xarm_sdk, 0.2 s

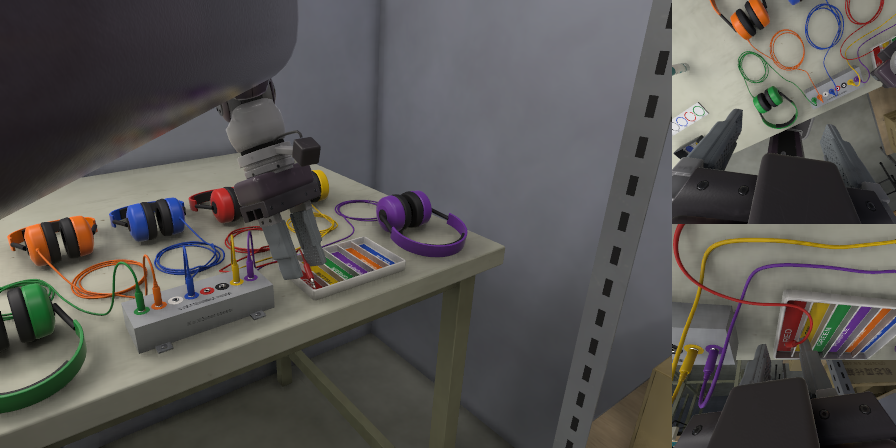R 497 -146 36, -21 -34 -92, 84 -54 0, 36. L 423 112 293, 0 0 -100, 0 -100 0, 94. Camera -59 -245 328, 92 9 -39, 10 -100 0
right.set_servo_cartesian([496.7, -145.6, 35.5, 179.9, 23.4, 57.3])
right.set_gripper_position(321)
left.set_servo_cartesian([423.3, 111.9, 293.4, -180.0, 0.1, 0.0])
left.set_gripper_position(850)

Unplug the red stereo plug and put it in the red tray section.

right.set_servo_cartesian([505.5, -143.7, 42.1, 179.3, 19.4, 53.9])
right.set_gripper_position(104)
left.set_servo_cartesian([423.2, 111.8, 293.5, -180.0, 0.1, 0.0])
